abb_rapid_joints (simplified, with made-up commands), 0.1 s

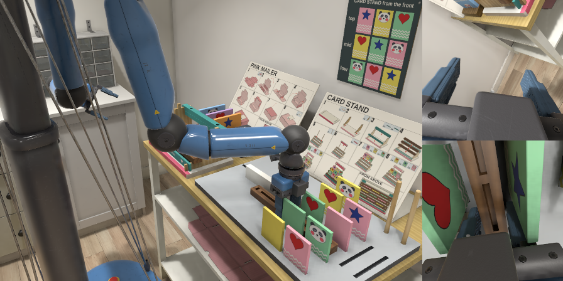R joints 39 5 87 0 -91 61, 378 -458 40, 0 0 -100, -98 18 0, 41. L joints 79 -6 95 57 -109 -166, 299 412 129, 71 -49 -50, -63 -13 -76, 94. Torso joints 768. Base. Camera -318 -932 666, 59 67 -44, 75 -66 -1
T_ROB_R: MoveAbsJ [39.1,4.5,86.7,-0.1,-91.1,61.1], v10, fine, tool0;
T_ROB_R: g_MoveTo 40.6;
T_ROB_L: MoveAbsJ [78.8,-6.5,94.9,57.3,-109.4,-165.8], v10, fine, tool0;
T_ROB_L: g_MoveTo 94.0;
Set_torso [767.9];
Set_base [0.0,0.0,0.0];

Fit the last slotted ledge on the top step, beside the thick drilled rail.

T_ROB_R: g_MoveTo 28.6;
Set_base [0.0,0.1,0.0];
